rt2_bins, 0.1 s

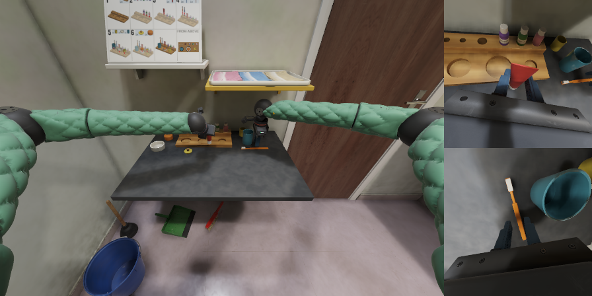R 864 -198 52, 10 1 -99, 99 0 10, 26. L 864 70 110, 74 -19 -64, -26 -97 -1, 31. Base. Head 0 34. Camera 152 -1 512, 82 0 -57, 0 -100 0

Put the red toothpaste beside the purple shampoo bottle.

0 128 128 128 128 128 128 194 138 135 131 128 128 134 209 128 128 128 128 128
